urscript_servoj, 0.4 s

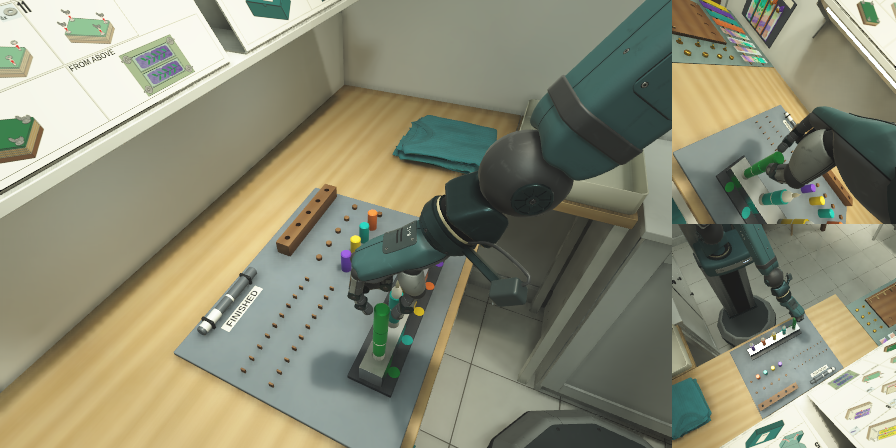R joints -19 25 124 -6 0, 536 183 970, 1 0 -100, 94 33 1, 13, tips 16 27 124, 16 64 125, 7 45 62. Torso joints 682. Camera 434 451 1383, 38 -62 -68, -87 -49 -4
servoj([-0.3370, 0.4284, 2.1563, -0.1000, 0.0005])
rq_move(222)
set_thumb([0.016, 0.027, 0.124])
set_index([0.016, 0.064, 0.125])
set_middle([0.007, 0.045, 0.062])
set_torso([0.682])

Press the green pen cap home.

servoj([-0.3377, 0.3503, 2.2183, -0.0830, 0.0009])
rq_move(219)
set_thumb([0.015, 0.027, 0.124])
set_index([0.015, 0.067, 0.125])
set_middle([0.007, 0.044, 0.068])
